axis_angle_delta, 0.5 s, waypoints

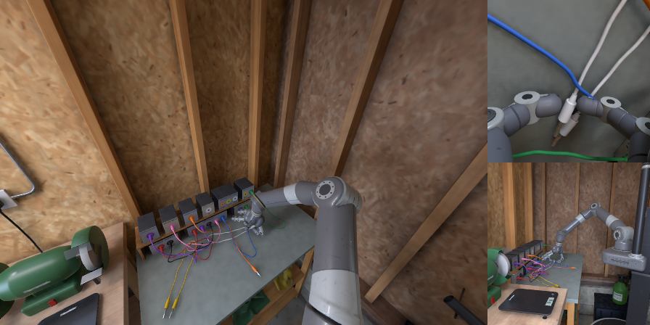R 683 27 8, 20 10 -98, 66 72 21, 16, tips 0 -20 158, 30 124 158, 0 19 160, -30 125 157. Base. Camera 30 147 846, 86 -9 -50, -11 -99 0

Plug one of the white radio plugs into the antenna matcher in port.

position: -0.3 0.5 -0.3; rotation: -0.11 -0.98 0.14 0.1; gripper: 1.6; thumb: 0.0 0.0 0.1; index: 0.0 0.1 0.0; middle: 0.0 -0.1 0.0; ring: 0.0 0.0 0.0
base: 0.0 0.0 0.0
